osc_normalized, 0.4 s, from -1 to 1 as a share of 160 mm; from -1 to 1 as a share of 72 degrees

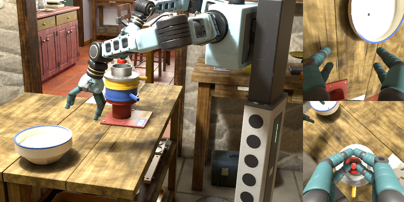R 464 207 296, 21 50 -84, 92 -39 -1, 0, tips 18 -7 131, 19 6 130, -19 13 131, -19 -13 131. L 381 517 158, 29 13 -95, 86 40 32, 91, tips 19 53 131, 19 -54 131, -19 -53 131, -19 53 131. Base. Camera -511 1436 631, 52 -79 -33, -83 -56 2

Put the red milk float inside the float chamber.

[0.004, 0.002, -0.003, 0.000, 0.000, 0.000, 1.00, 0.000, 0.000, 0.000, 0.000, 0.000, 0.000, 0.000, 0.000, 0.000, 0.000, 0.000, 0.000, -0.114, 0.425, -0.150, 0.015, -0.043, -0.068, -0.62, 0.000, 0.000, 0.000, 0.000, 0.000, 0.000, 0.000, 0.000, 0.000, 0.000, 0.000, 0.000, 0.000, 0.000, 0.000]
